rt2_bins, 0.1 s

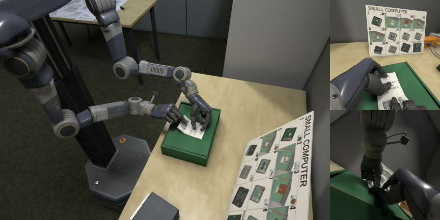R 498 -6 93, 84 -11 -53, 53 -7 85, 0, tips 14 32 125, 17 50 125, 6 44 67, -10 41 59, -22 40 54. L 566 -7 78, 0 -65 -76, -100 0 -1, 7, tips 17 -31 124, 16 -62 125, 6 -44 74, -10 -40 66, -21 -39 60. Base. Camera 688 -553 786, -30 62 -73, 93 35 -9

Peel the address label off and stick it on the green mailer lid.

0 128 128 128 128 128 128 219 128 128 128 128 128 128 128 128 129 128 128 129 128 128 128 128 128 128 128 128 128 232 127 128 128 128 128 128 128 128 128 128 128 128 128 128 128 128 128 128
